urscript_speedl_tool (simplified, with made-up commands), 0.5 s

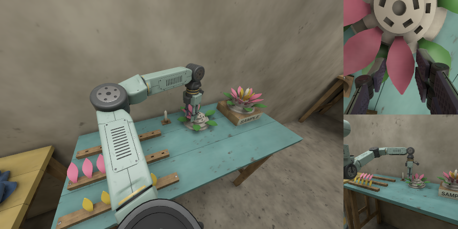R 107 437 496, 3 100 -7, 65 -7 -76, 40. Base. Camera 1348, 0 65 76, 100 0 0

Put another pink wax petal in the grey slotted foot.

speedl(in_tool([-0.024, 0.002, -0.060, 0.00, -0.01, 0.10]), a=5)
rq_move(169)
set_base([0.000, 0.000, 0.000])
